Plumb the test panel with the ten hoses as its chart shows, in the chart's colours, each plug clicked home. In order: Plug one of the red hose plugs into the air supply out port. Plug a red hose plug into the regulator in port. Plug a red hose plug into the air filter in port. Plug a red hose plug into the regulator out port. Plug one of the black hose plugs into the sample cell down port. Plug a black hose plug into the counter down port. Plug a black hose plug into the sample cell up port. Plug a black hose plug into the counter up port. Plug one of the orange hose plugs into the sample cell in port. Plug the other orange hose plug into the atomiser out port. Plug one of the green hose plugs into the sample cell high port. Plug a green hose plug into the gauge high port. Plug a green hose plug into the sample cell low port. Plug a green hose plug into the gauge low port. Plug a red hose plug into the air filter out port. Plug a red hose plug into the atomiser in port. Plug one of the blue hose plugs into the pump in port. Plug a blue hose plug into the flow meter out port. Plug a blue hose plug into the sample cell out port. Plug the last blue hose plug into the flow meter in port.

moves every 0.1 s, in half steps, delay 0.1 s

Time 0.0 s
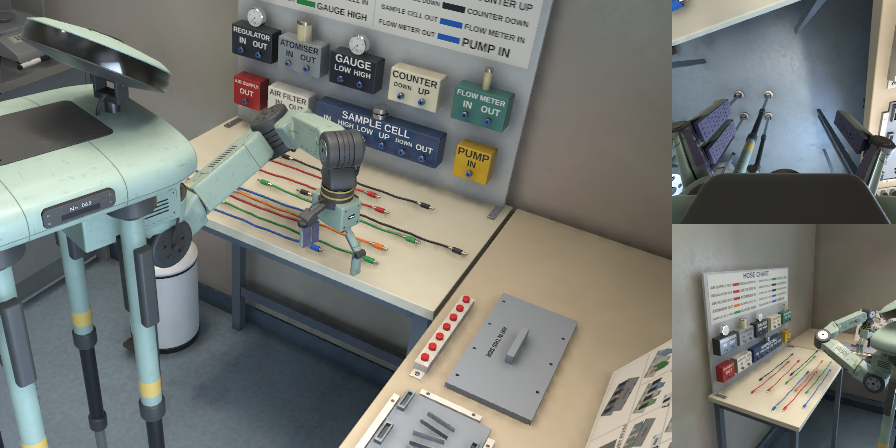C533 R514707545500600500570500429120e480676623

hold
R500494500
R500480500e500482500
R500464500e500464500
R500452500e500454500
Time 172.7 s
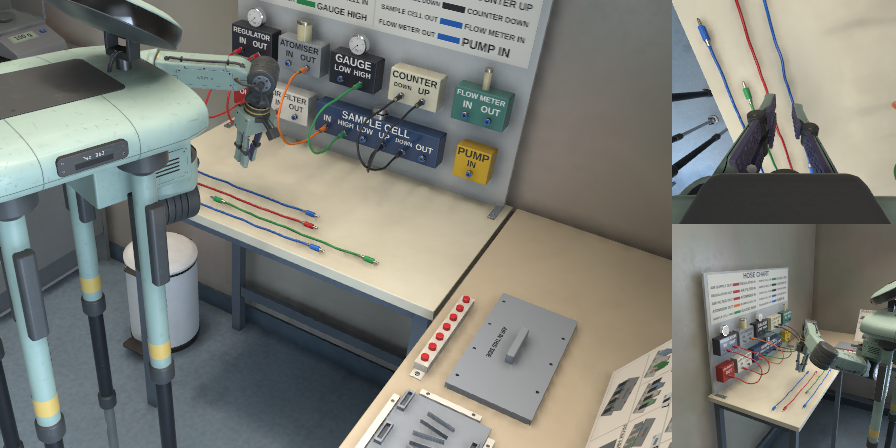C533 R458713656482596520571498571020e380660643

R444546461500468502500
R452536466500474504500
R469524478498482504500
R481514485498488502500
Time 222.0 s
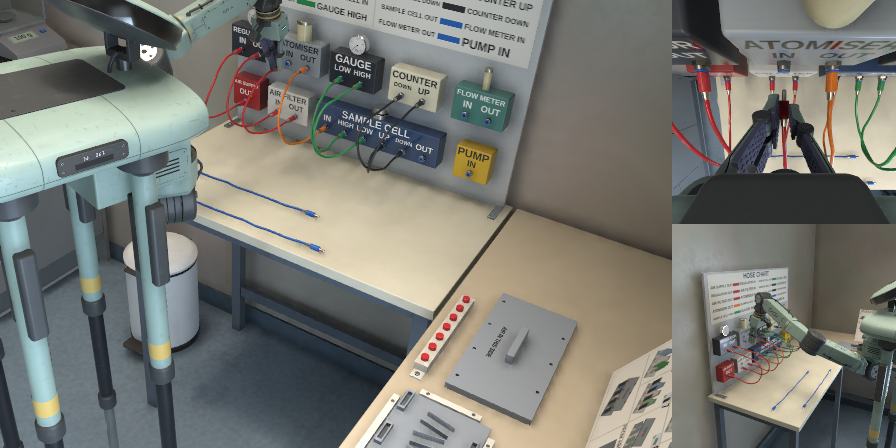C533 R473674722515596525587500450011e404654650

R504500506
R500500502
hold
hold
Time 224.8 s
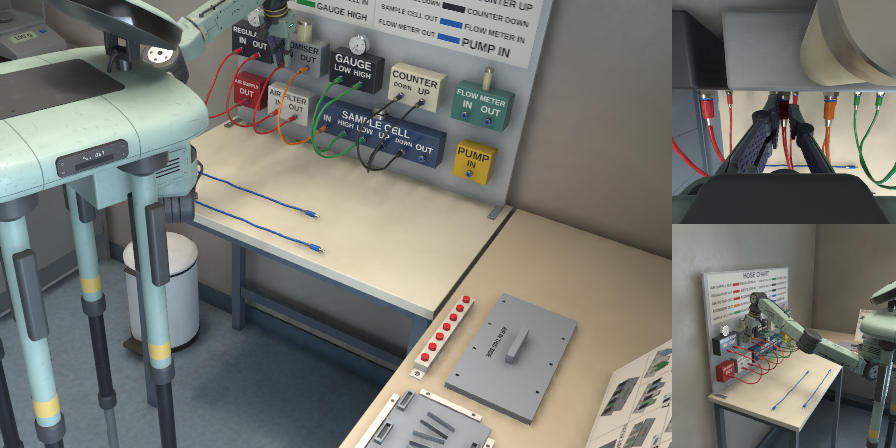C533 R477674729515595527587500450011e412655653

R498500496
hold
hold
R498500496498500500510
R498500498498500500508
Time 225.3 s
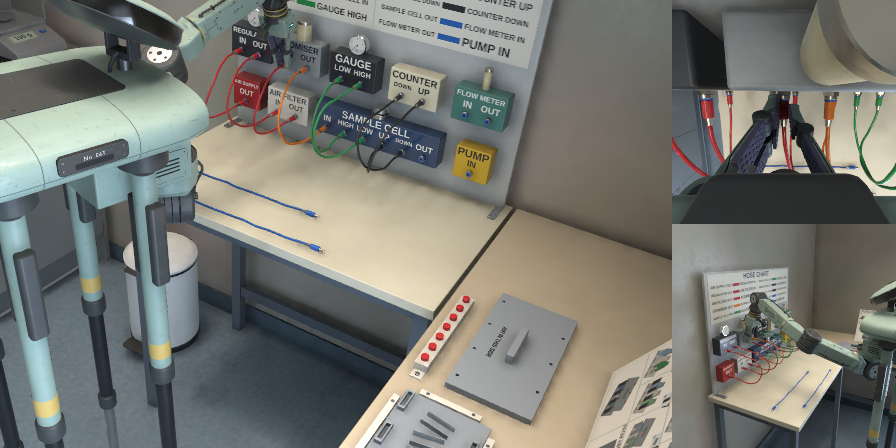C533 R477674729515595527587500450012e412655653

R500500500500500500500
hold
hold
hold
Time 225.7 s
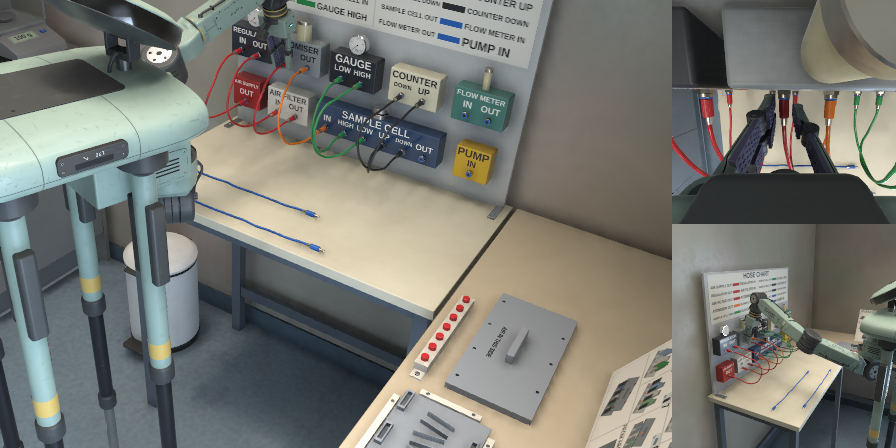C533 R477674729515595527587500450020e412655653

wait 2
R498496498
R498490494
R495482484500502500500
R493478472500504500500
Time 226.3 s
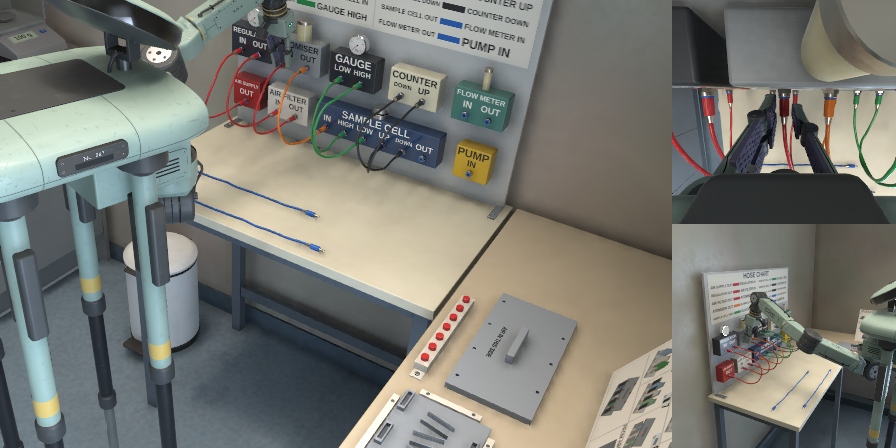C533 R477673728515595526587500450019e412655653

R496484452500508500500
R500490430500514500500
R504502412498520500500e443498483
R509510399498524500500e441502481
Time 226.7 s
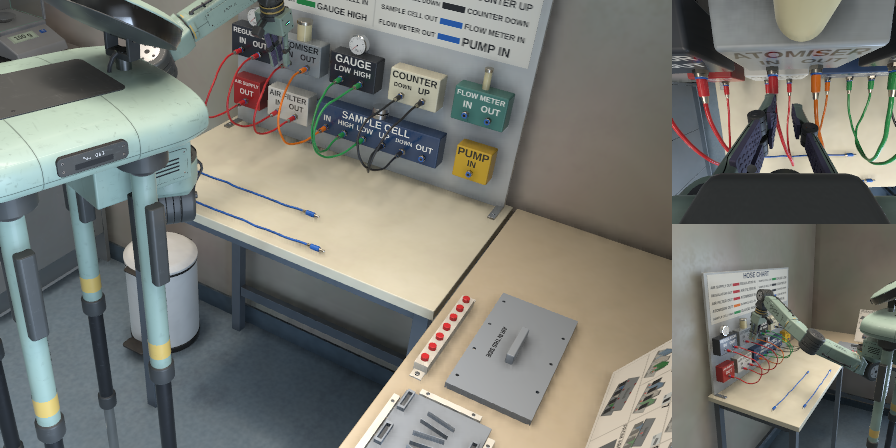C533 R476669718517595526584500445019e405654651

R513518393498526500500e447508485
R513522395498528502500e455516490
R517532397498532502500e464522496
R521540399498536500500e470528500
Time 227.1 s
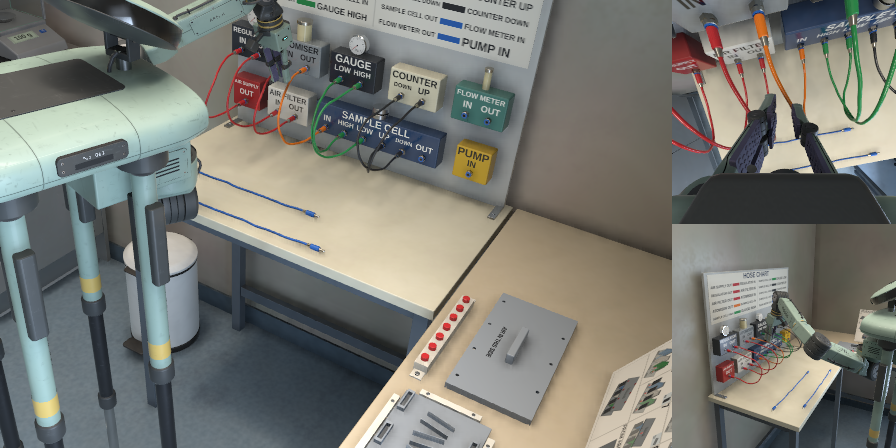C533 R479673695521595523572501430019e393655647

R523546403496536500500e476532505
R525550407496538500500e484534509
R527554404498540500500e491536512
R527554406498538500500e497538514
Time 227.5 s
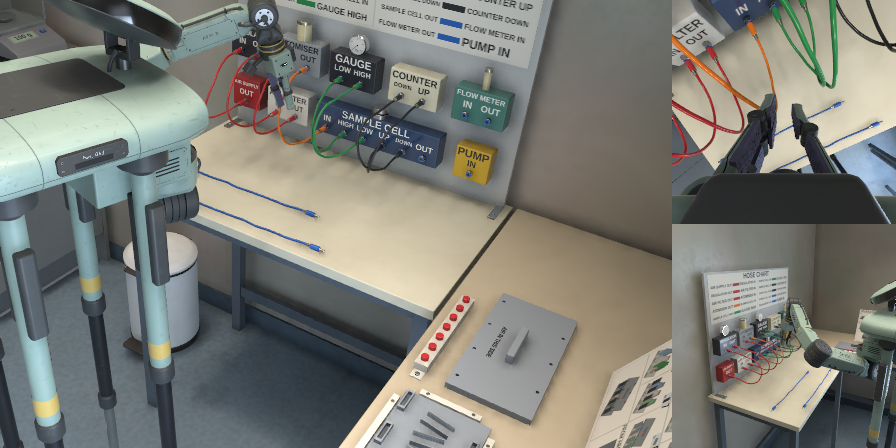C533 R483682674526595516550501414019e387661647

R527554404498538500500e503536516
R527554404498540500500e509534518
R527552406498540500500e515532519
R527554404498538500500e521530521
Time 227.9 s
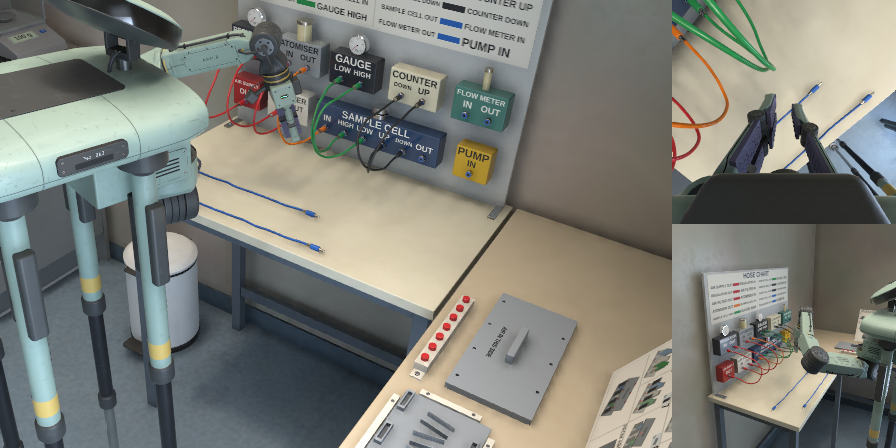C533 R489694653529595508524501403019e387668651

R525554407498538500500e527528521
R525552407498538500500e533526522
R525552405498540500500e541526524
R525552409498538500500e547524524
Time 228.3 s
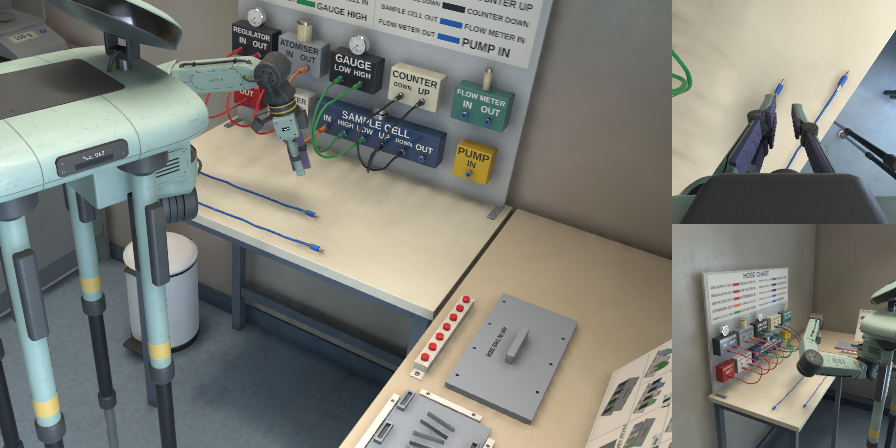C533 R495706632530596499495501400019e393674655

R525552411498538500500e557518521
R526550415498536500500e561518521
R524546425498534500500e561514517
R519540439500530500500e555514513
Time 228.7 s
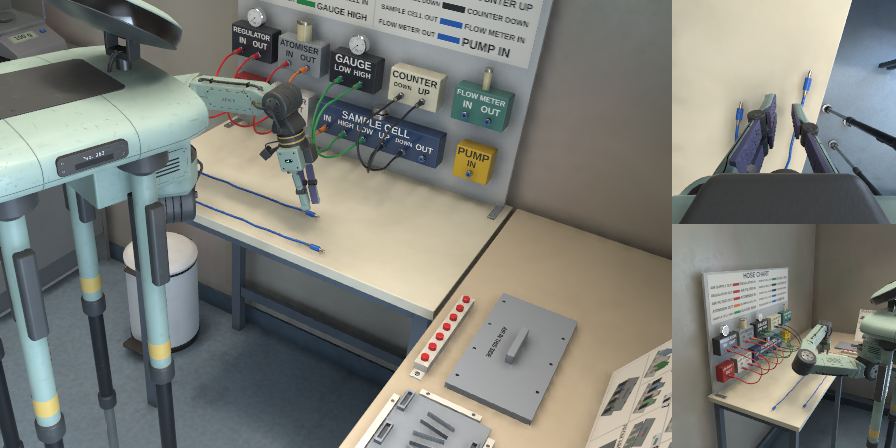C533 R501719611527596489464500407019e409679661

R514528459500520500500
R509516476500512500500
R503506490
R502502498500502500500
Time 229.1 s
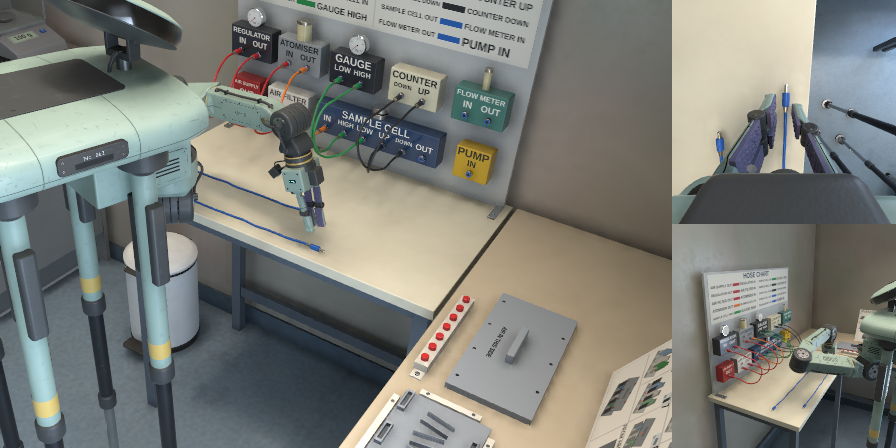C533 R504724603525596486452500413019e415680662

hold
hold
hold
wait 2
R500510498
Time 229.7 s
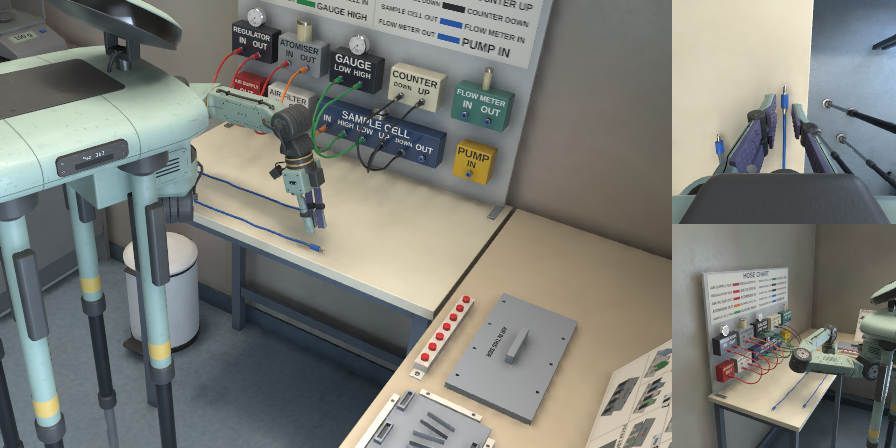C533 R504724603525596486451500413019e416680662

R502522496
R504534496
R504542496
R502538498
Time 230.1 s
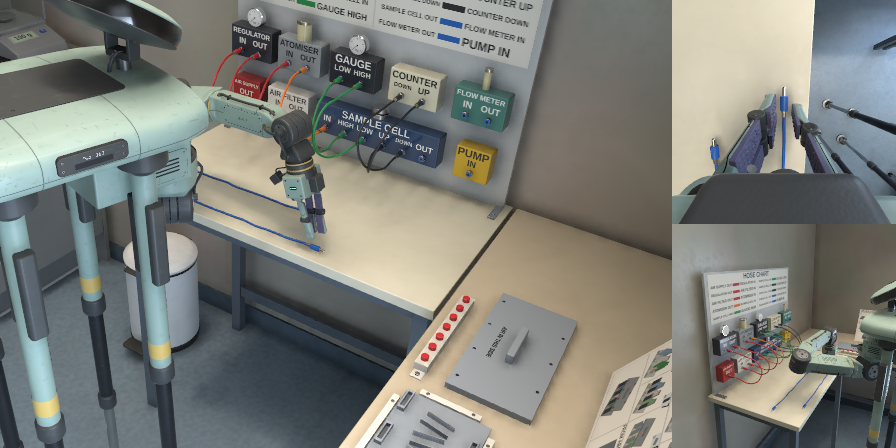C533 R505728602525596486451500413020e416682663

R500528500500500498500e494510500
R500518500e494506500
R500512500e498504500
hold
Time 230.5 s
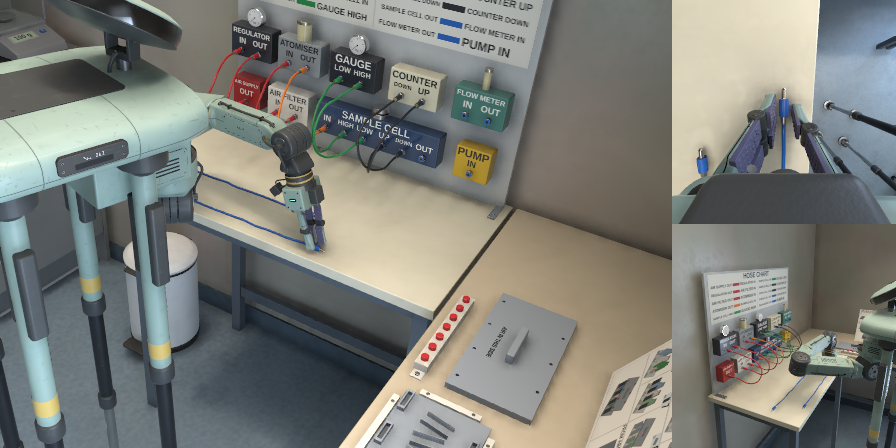C533 R505735602526596486451500413019e416685663

hold
R498500500500500500480
hold
R500502500
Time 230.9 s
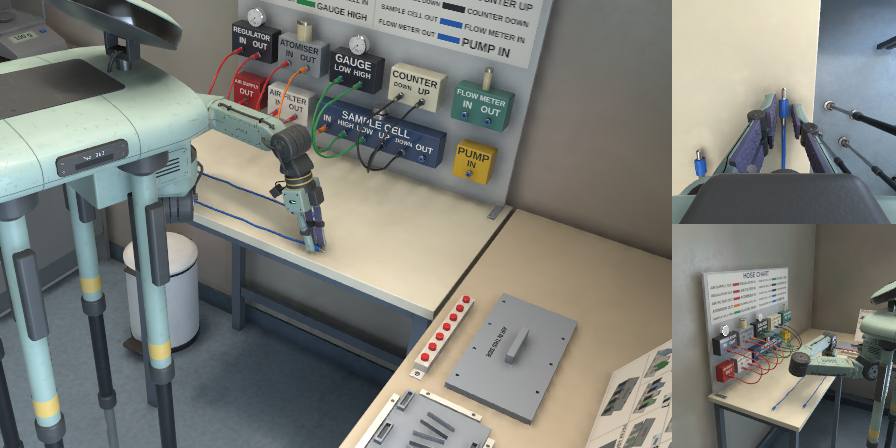C533 R505736602526596486451500413019e416685663

hold
hold
hold
hold
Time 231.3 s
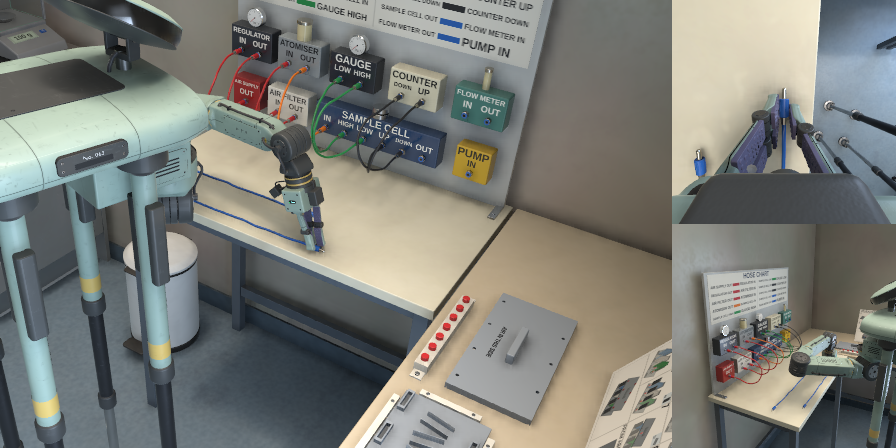C533 R505736602526596486451500413012e416686663

hold
hold
hold
R500494500
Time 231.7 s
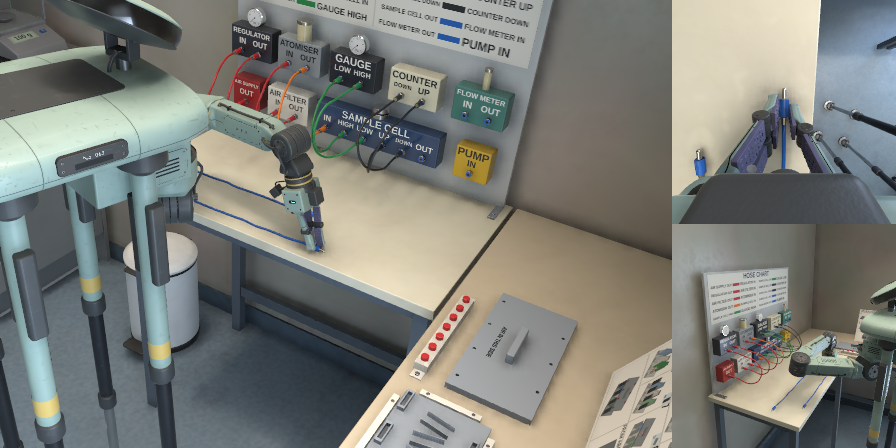C533 R505736602526596486451500413011e416686663

R502484500
R504472502500498500500
R510464503498494500500
R523462511496486502500
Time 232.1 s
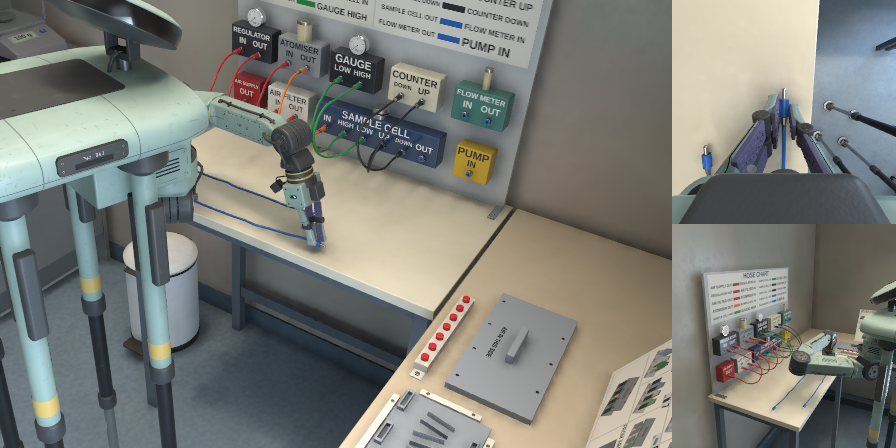C533 R505731602526596486452500412011e416684663

R535464516496480502500
R547470520496472502500e530464496
R555476523496466500500
R559480525494464500500
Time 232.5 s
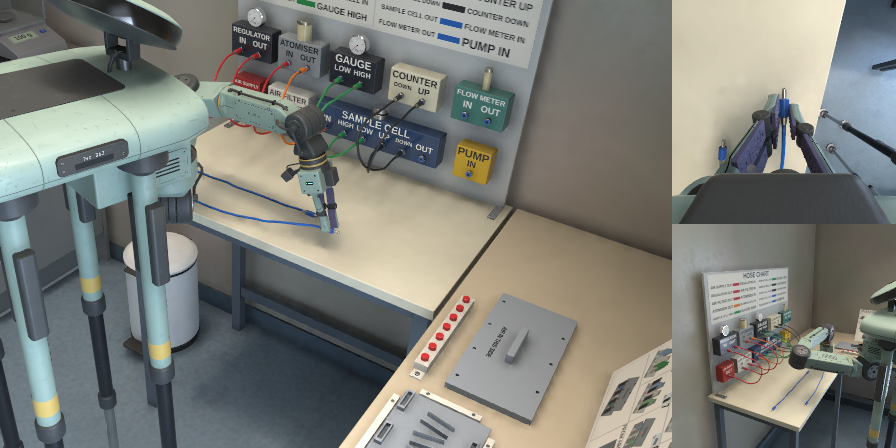C533 R514724606527596487468496405011e421678662

R561480527494464500500
R562480529494464498500
R564482529496464498500e538474492
R570484531494464498500e544474490
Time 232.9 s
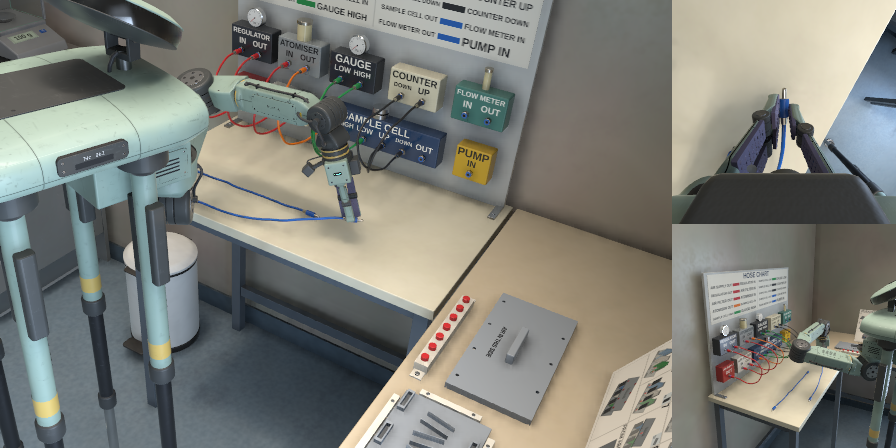C533 R527720612530595491495492400011e430674662

R572488534494464498500e546480490
R576490538494464498500e550488489
R578490540496464498500e553488487
R580492540496464498500e555490485
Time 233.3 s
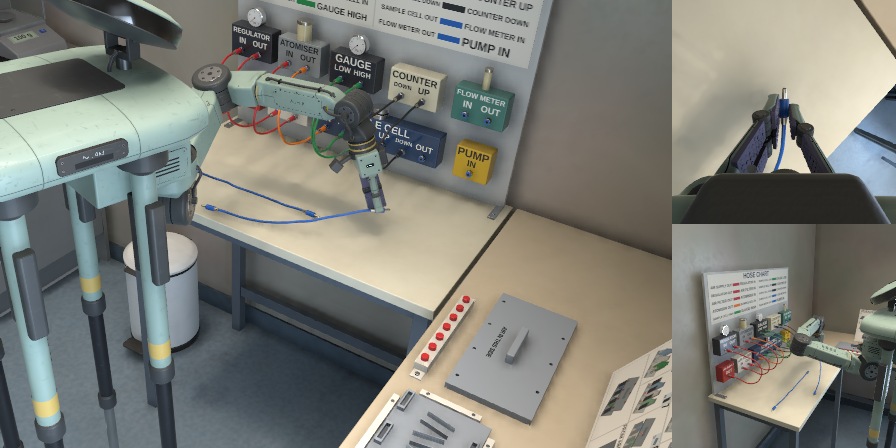C533 R546717621532595495525486404011e444669659

R580492540496464498500e555492483
R578492540496464498500e557494481
R578492540496464496500e557494479
R574492540496464494500e553496479
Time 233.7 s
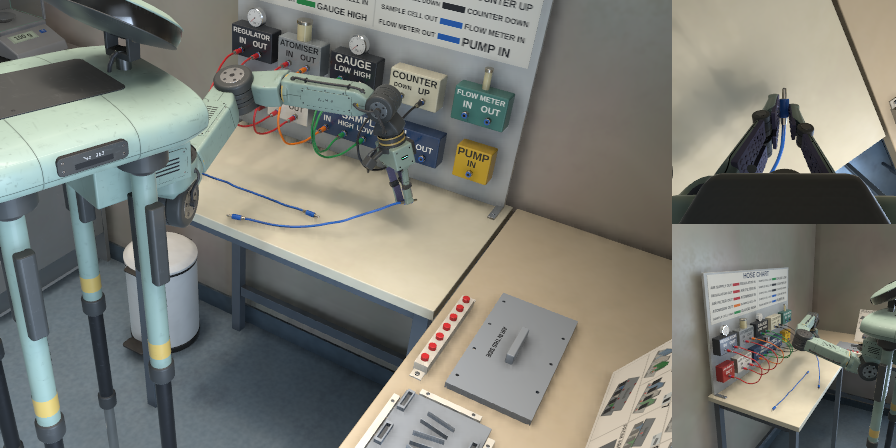C533 R561716629533595499547483413011e454668655

R574492540496462494500e555500477
R572494540496464494500e555502475
R572494540498464496500e557500469
R570494540498464494500e556500467
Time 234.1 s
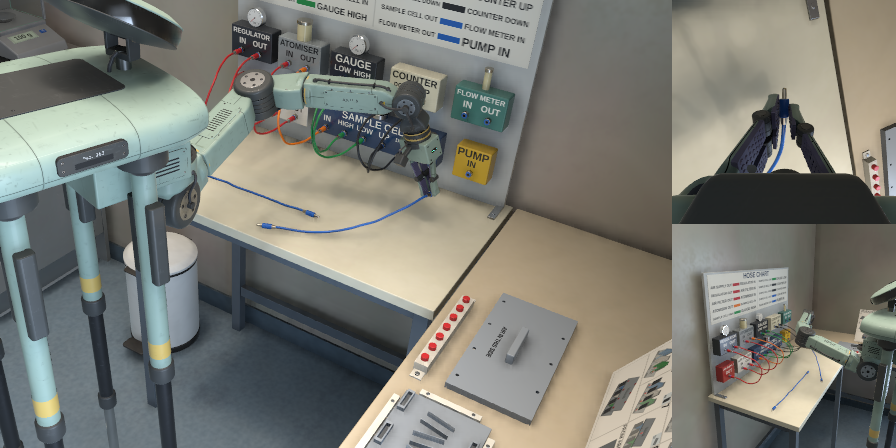C533 R577714638535594505568478430011e466668650

R568494539498466494500
R558496539498472496500
R548496538500478496500
R536498536
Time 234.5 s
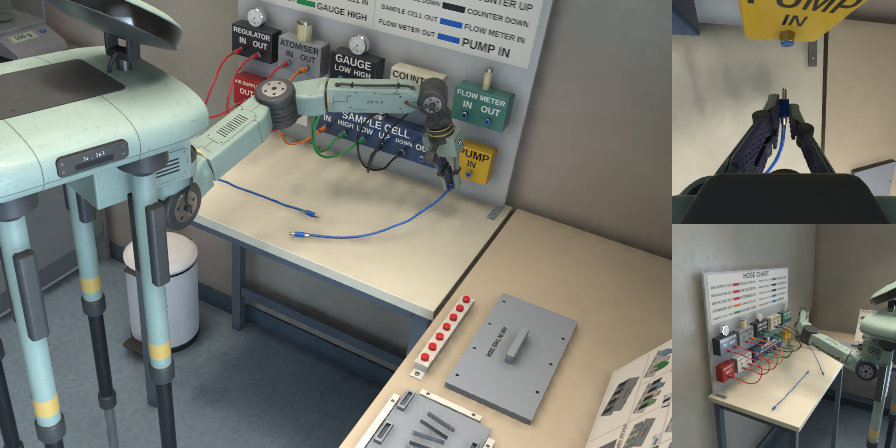C533 R591713646535593511582475449011e479669643

R526500531502496498500
R515502521
R507502512
R502500504500500500500
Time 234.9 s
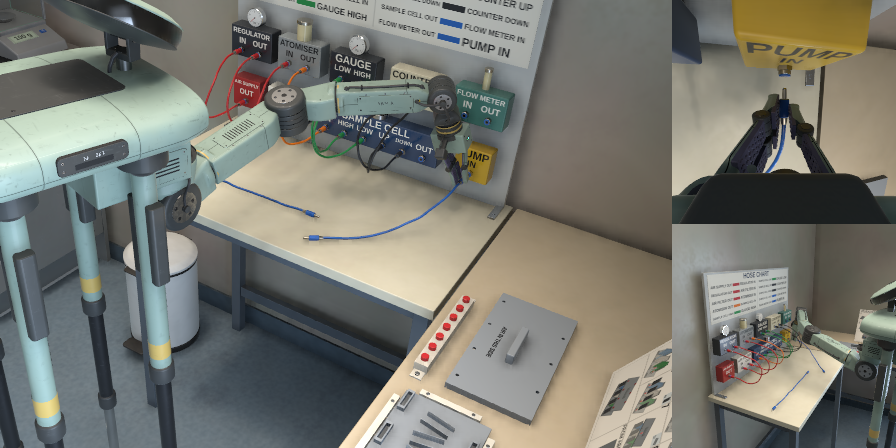C533 R596713652536592513584474451011e485671639

hold
R500500500
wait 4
R502500504500498500500
R504500506
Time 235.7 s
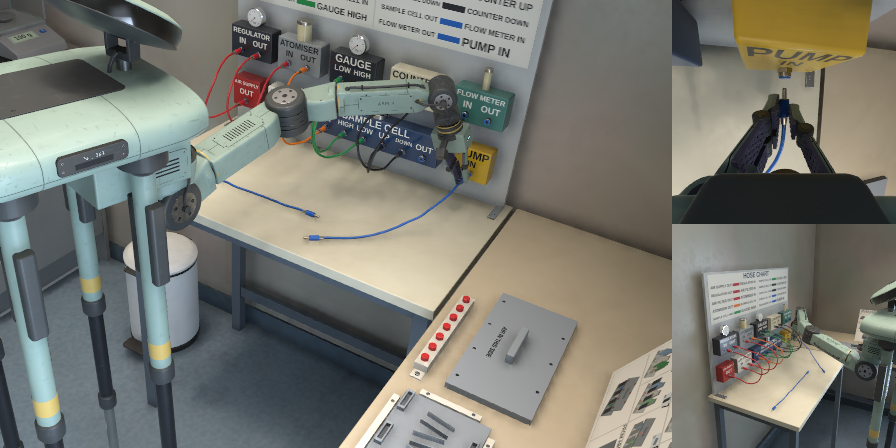C533 R596712653536592513584474452011e485671638

R506500508498498500500
R507500512
R507500512
R507500512
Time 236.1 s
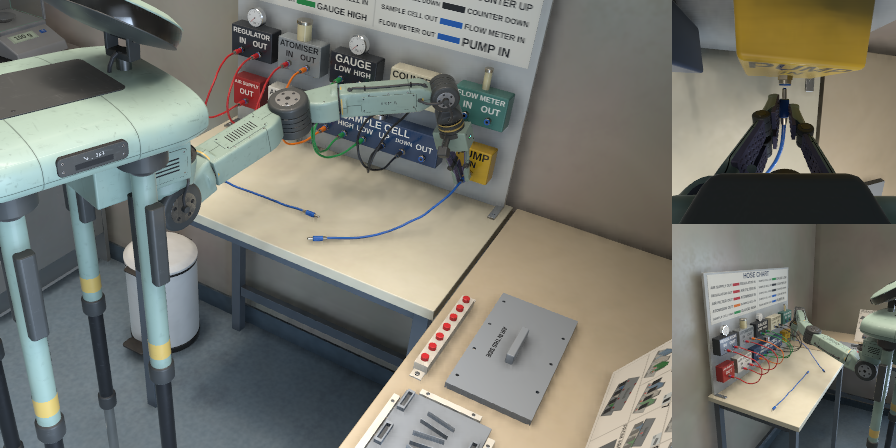C533 R597713654536593513584474453011e487672637

R509500514502500498500
R509500518
R509502526504498498500e508498492
R510502530506498496500e506494496
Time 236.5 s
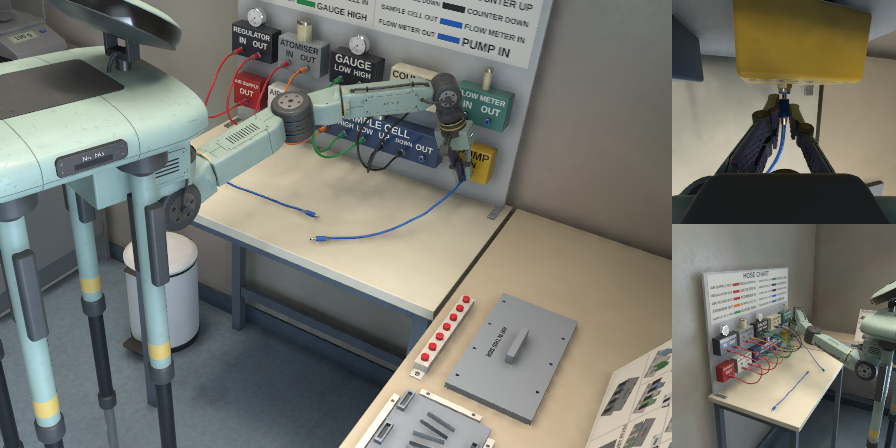C533 R599713656536593512584474453011e489673635

R512502533508498496500e502500496
R512504535
R510504532
hold
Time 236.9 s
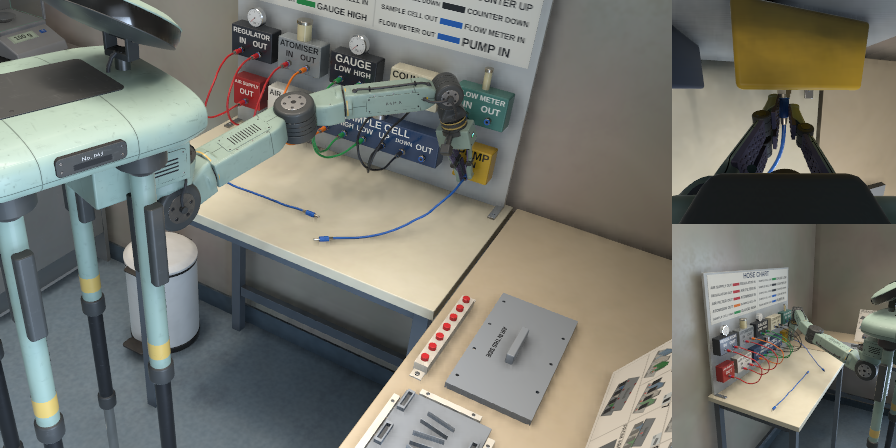C533 R599713658536593513584474452011e490673633

hold
R505502526
R505502520506496496500
R503500512504496496500
R500500506502496498500
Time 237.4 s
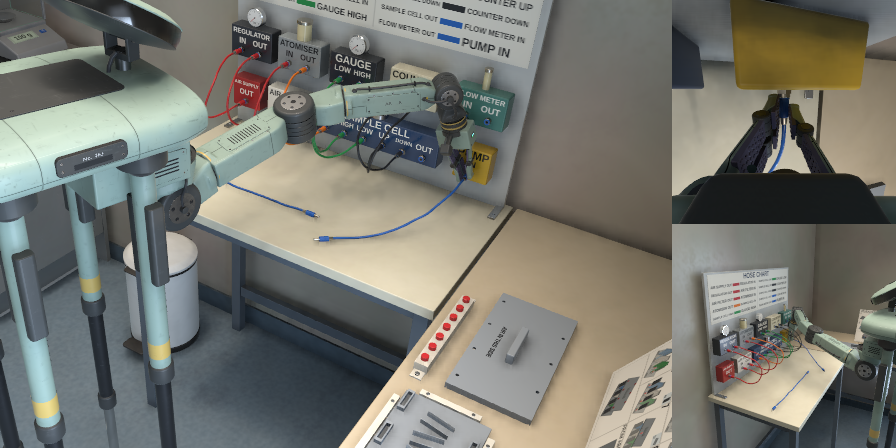C533 R599713658536592513584474452011e490673634

R498500502500498500500
R496498498
R496498496
hold
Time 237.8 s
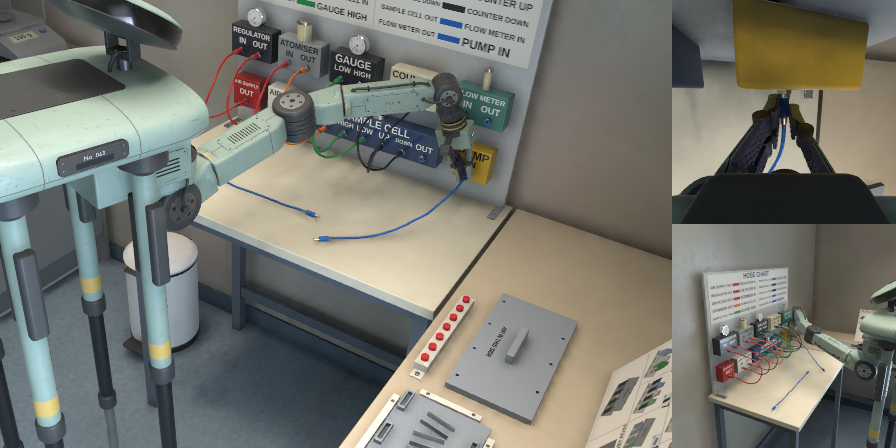C533 R599713658536592513584474452011e489672635

R496498496498498502500
hold
hold
R498500498498500500510
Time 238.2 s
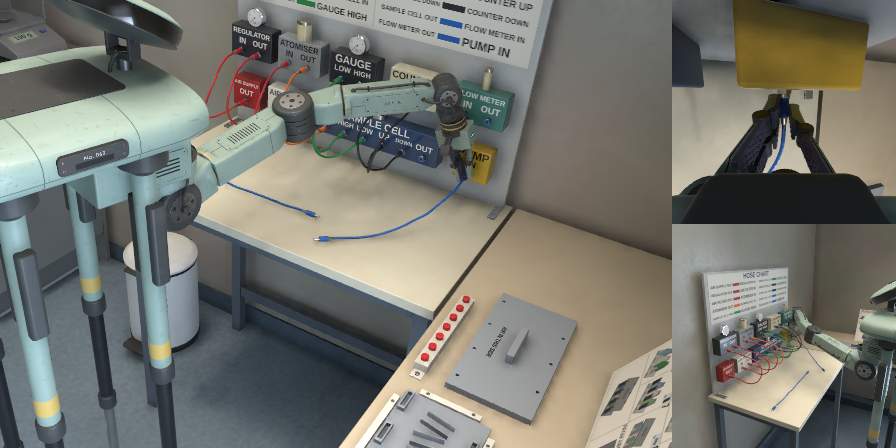C533 R599713658536592513584474453011e489672635

R498500500500500500508
hold
hold
hold
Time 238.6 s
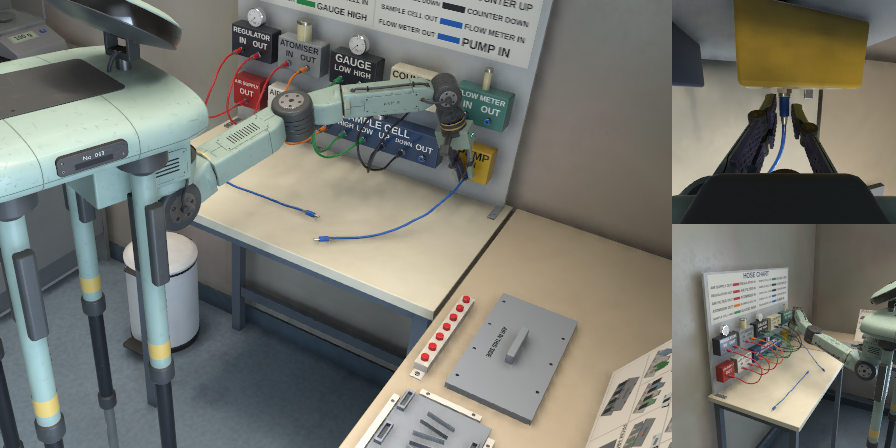C533 R599713658536592514584474453019e489672635

hold
hold
R498496498
R494490494
R488482491500498502500
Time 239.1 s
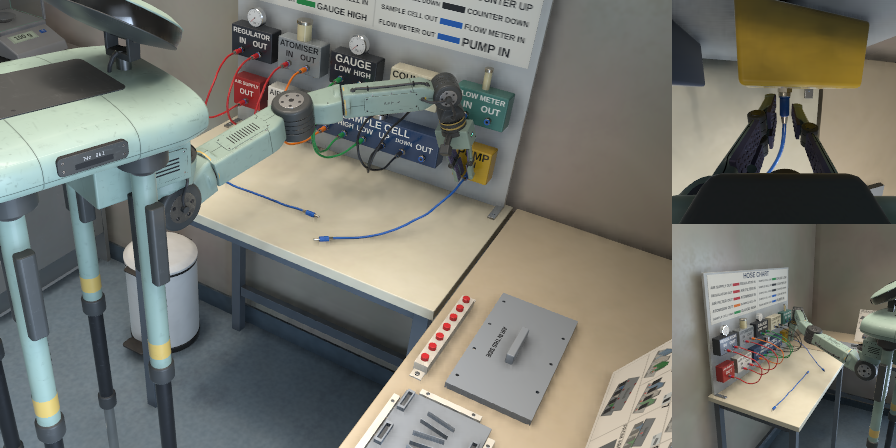C533 R599712657536592513584474453019e489672635

R483480489498496502500
R473484485498488504500
R465490484498482506500
R459498482498474508500e480476509
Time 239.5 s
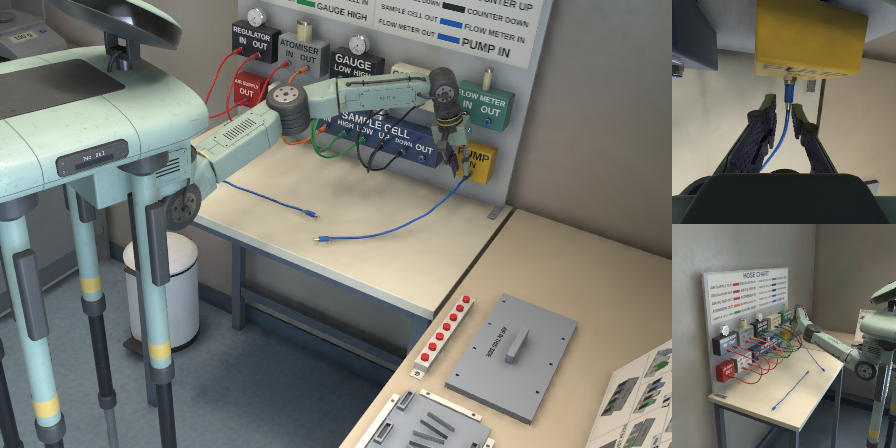C533 R594708654533593515588475458019e486669637

R453508482497468510500e480480509
R453512482495468510500e484482507
R453514482495466510500
R459512484495468510500
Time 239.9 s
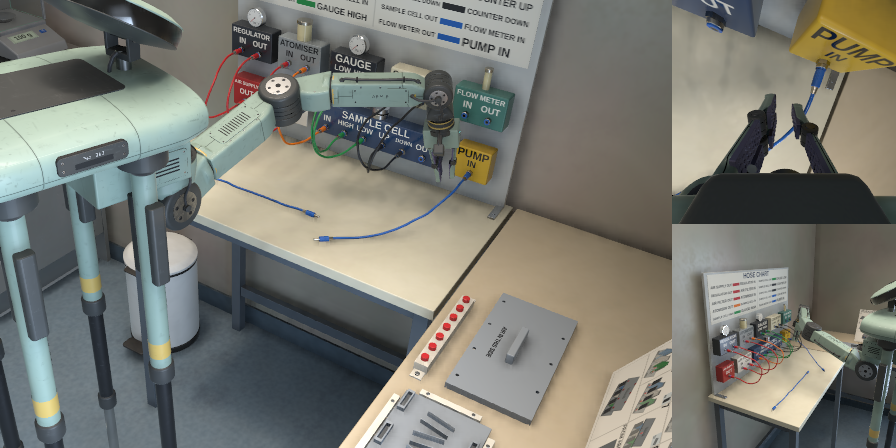C533 R584710651523595519596481481019e481665639

R465510486495474510500e496504504
R473508489496480506500e496512508
R484506495498488504500e500512506
Re502508502
